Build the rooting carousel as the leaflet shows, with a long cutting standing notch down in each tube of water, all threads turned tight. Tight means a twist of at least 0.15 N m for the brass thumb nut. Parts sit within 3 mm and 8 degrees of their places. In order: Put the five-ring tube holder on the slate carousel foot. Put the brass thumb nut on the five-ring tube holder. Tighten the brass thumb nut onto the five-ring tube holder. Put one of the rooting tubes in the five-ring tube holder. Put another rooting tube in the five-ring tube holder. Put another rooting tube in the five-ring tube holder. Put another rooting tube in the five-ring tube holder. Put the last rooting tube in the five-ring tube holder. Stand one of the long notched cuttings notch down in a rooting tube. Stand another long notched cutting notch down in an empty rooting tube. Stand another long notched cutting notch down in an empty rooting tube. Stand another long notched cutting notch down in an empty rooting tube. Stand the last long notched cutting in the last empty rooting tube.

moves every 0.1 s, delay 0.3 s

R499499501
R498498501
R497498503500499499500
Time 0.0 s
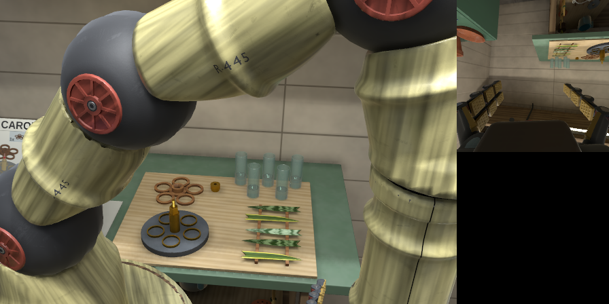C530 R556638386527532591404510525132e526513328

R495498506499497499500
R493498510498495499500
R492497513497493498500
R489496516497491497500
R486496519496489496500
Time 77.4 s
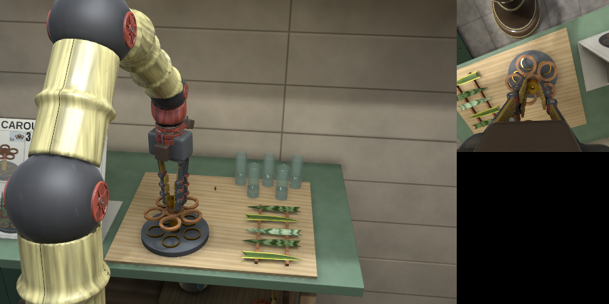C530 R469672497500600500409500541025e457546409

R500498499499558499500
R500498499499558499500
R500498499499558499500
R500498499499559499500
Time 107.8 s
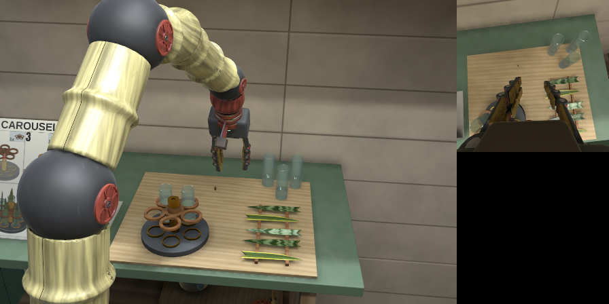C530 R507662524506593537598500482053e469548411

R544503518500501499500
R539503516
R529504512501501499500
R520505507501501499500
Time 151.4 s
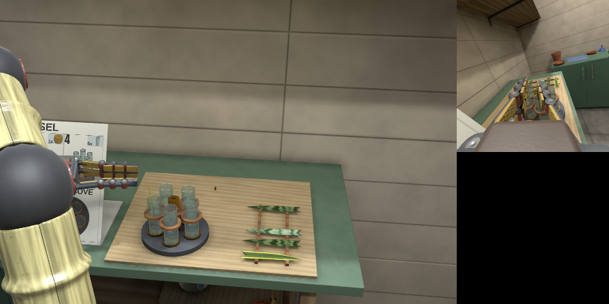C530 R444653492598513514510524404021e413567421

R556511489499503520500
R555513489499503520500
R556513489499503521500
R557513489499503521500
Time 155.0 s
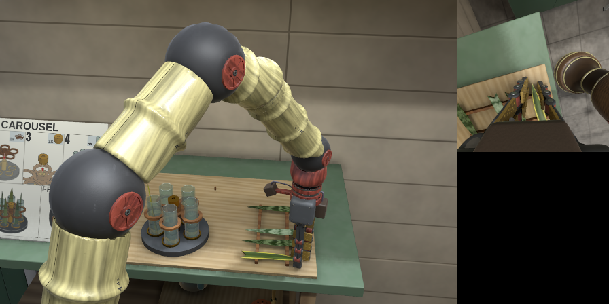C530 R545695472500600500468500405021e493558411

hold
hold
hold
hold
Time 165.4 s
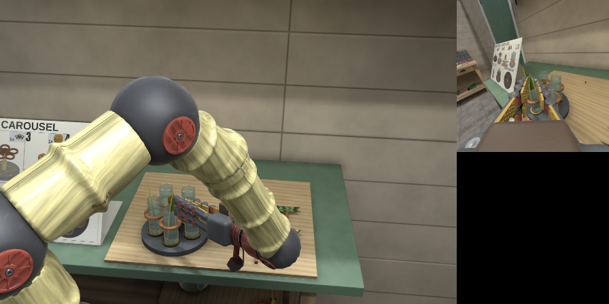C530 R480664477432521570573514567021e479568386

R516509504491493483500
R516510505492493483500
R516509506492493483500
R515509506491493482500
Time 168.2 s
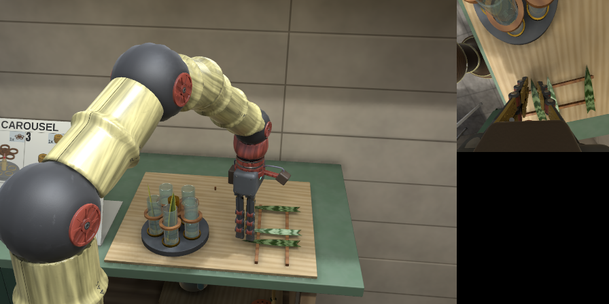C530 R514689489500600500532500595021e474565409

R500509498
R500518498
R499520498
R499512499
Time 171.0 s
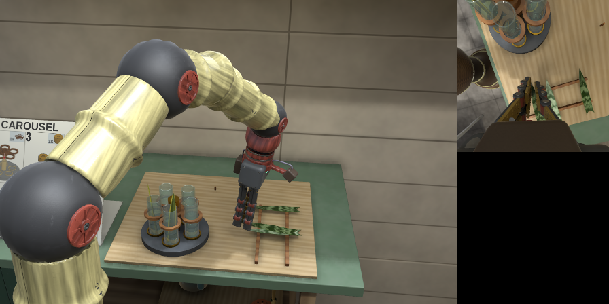C530 R512680490482598504535502594008e478563408

R480464510504503519500
R479466511504503520500
R478466512504503520500
R477468513503502520500
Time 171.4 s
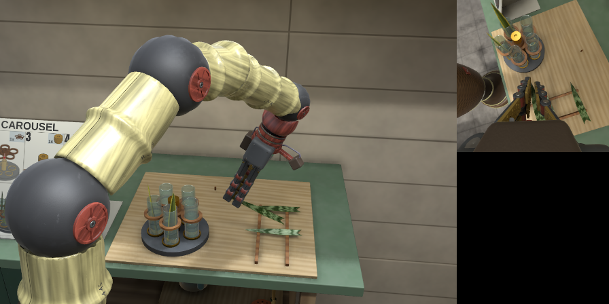C530 R506666494458590510538507592007e482562407

R477467513504502519500
R476468513504503519500
R476468512504504519500
R476469512503503519500
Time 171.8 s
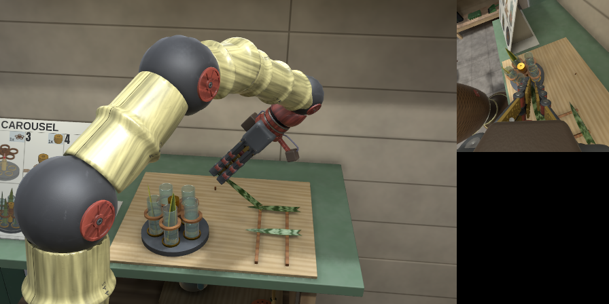C530 R498653499437576517539512591007e485562409

R477472512503503518500
R480479510503502515500
R484487507502502511500
R490493503501501506500
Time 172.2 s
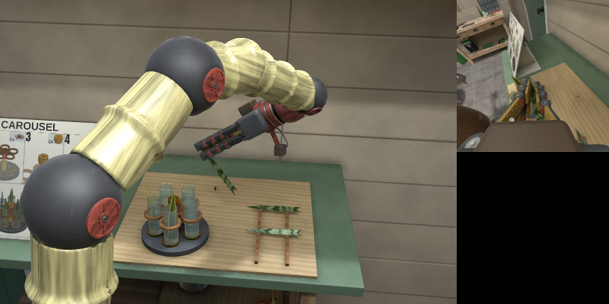C530 R488640505421556523539517591007e486563410

hold
hold
hold
R482500498501500500500
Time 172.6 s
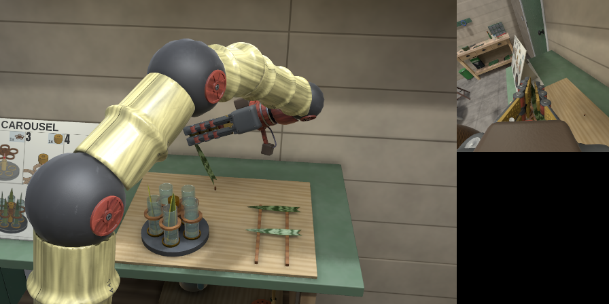C530 R482635509414543526538521590007e486564412

R465502498
R455502499
R456502499
R460501500
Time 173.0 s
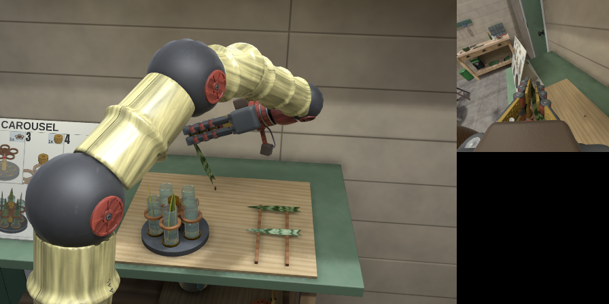C530 R480635509413542527538520590007e485564411

R464501501
R471500502
R478500502
R486502501
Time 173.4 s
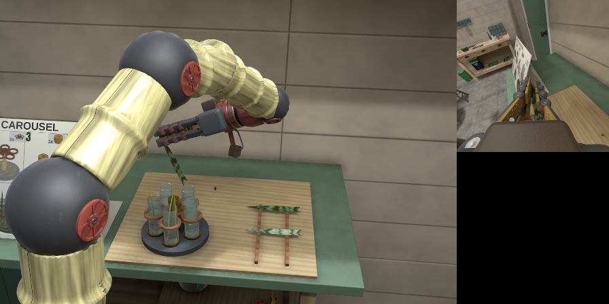C530 R462637510413542527538520590007e477561409

R493504500
R497507499
R501508498501500501500
R508506496502500507500
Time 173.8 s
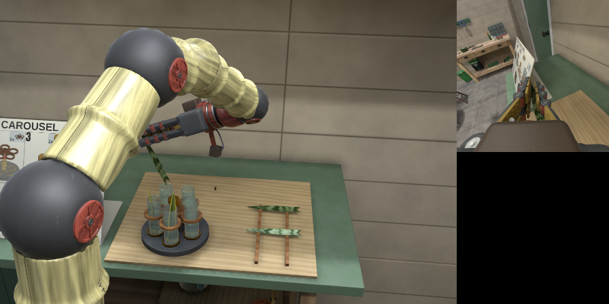C530 R453638511413542527538520590007e473560409

R517503493504500514500
R522504492505500519500
R522508493506500520500
R520515493506500519500
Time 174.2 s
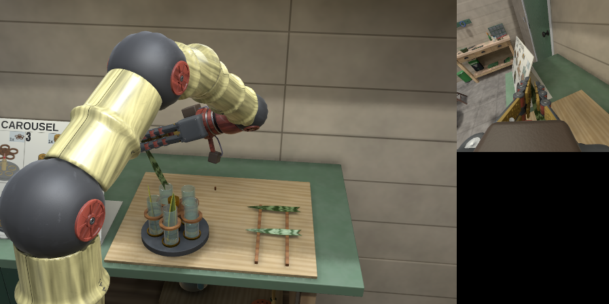C530 R453641511412539527537520591007e475562411

R517520493505500517500
R511525494504500512500
R506527496502500508500
R502523498
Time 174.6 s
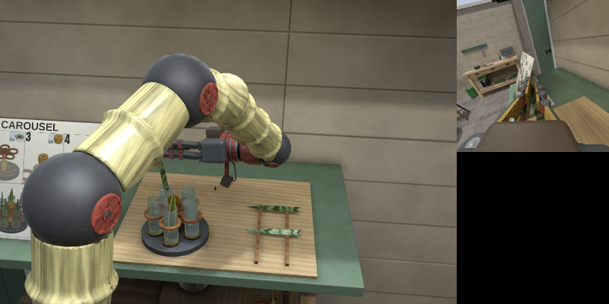C530 R462645508405513529531521593007e485573417

R500517498
R499508498
hold
hold
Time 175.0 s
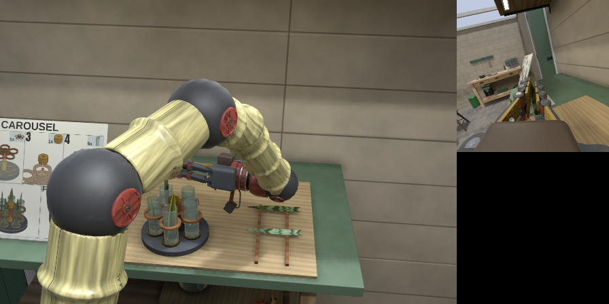C530 R466656507404500529528522593007e491584423

R500503498
R500508498
R500509498
R500505499
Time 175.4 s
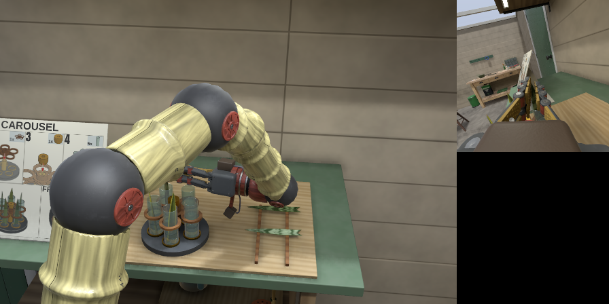C530 R466658507404500529528522593007e491585424

hold
hold
R499498498501500500513
Re497506498
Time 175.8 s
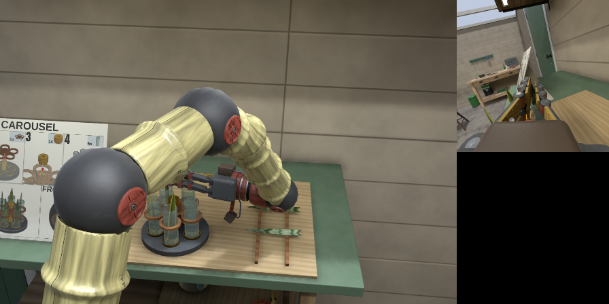C530 R466662507404500529528522593007e492587425

R499498499
hold
hold
hold
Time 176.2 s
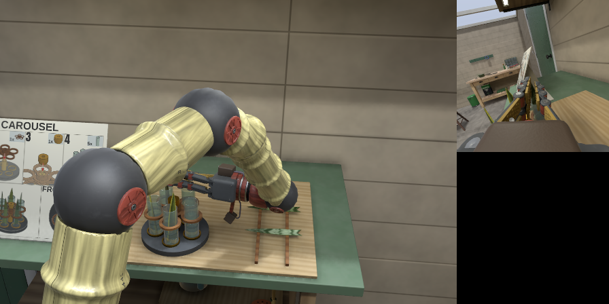C530 R466662507404499529528521593007e492588425

R501498498
R511498495
R521498492500500498500
R525494491498499491500
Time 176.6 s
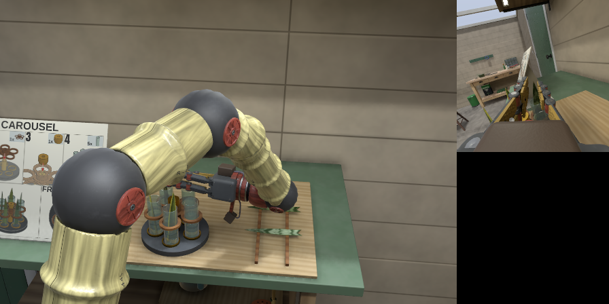C530 R466662507404500529528521593021e492588425

R523490492497499484500
R520487494497498480500
R519490495496498480500
R520497497496497480500
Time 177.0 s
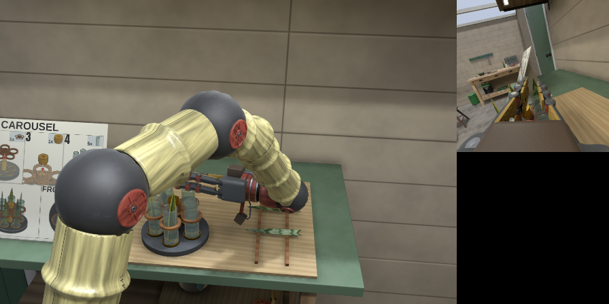C530 R473662505404504529529521593021e495587423

R523505498496497479500
R524510498496498479500
R523510497496498479500
R522511496497498479500
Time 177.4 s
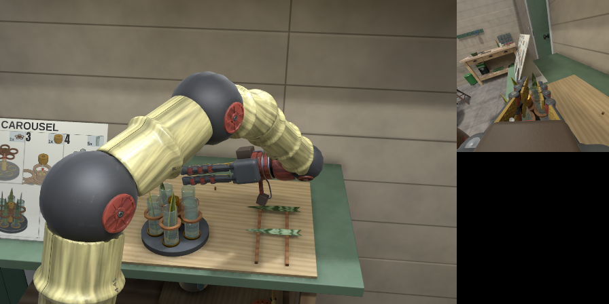C530 R482658503409531525532518593021e493577417

R522511497497498479500
R522512497496498479500
R522512497496498479500
R522513497496498479500
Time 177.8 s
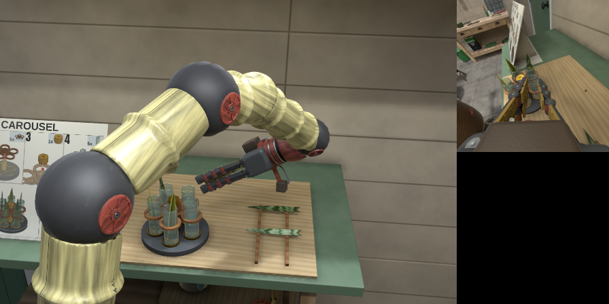C530 R492663502421558520534514593021e491573415

R522514497496498479500
R521515497496498479500
R519516497496498479500
R518518497496498479500
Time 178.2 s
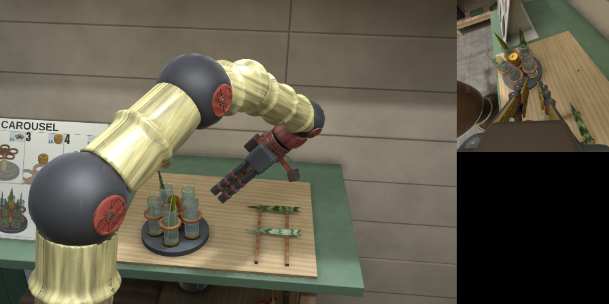C530 R501669501440579514535510593021e488570414

R516519497497497479500
R514520497497497479500
R511521497496498480500
R508521497496499481500
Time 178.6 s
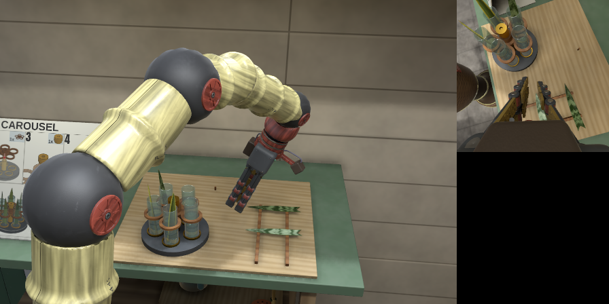C530 R510676500465593508535505594021e484568414

R504519497497499484500
R501511498499499490500
hold
R499499498500500499500
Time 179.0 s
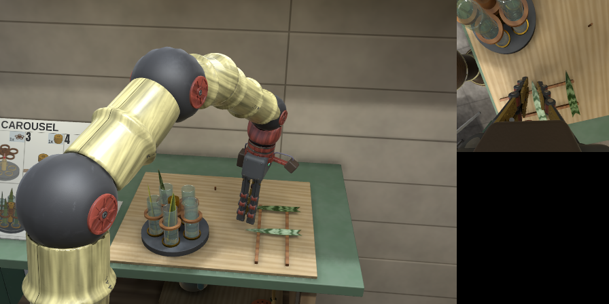C530 R516685500491600502533501594021e479569416

hold
R498501498
R498509498
R498517498
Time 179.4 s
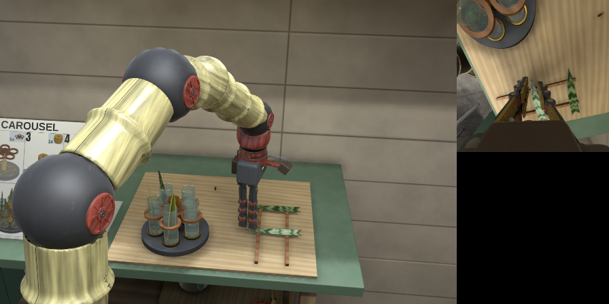C530 R516688500500600500532500595021e477569416

R498518498
R499512499
R499505498
hold
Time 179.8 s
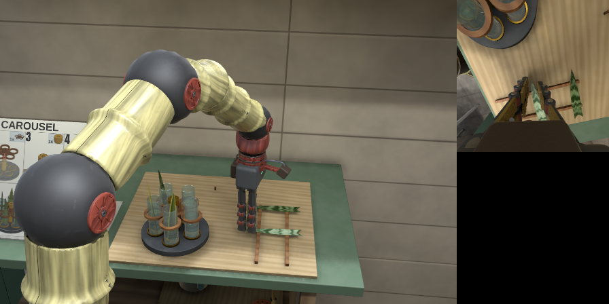C530 R516692500500600500532500595021e477571418

hold
R499501498499500500490
R499501498499500500490
R499501498500500500490
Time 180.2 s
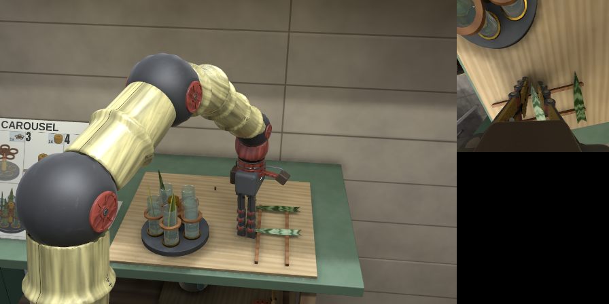C530 R516695500500600501532499595020e478572419

Re500508501
hold
R499501497499500500482
hold
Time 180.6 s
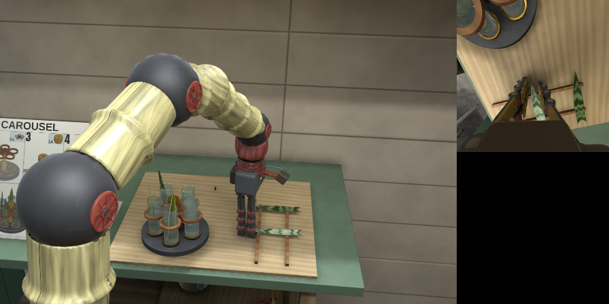C530 R516695500500600500532500595020e477572419

hold
hold
hold
hold
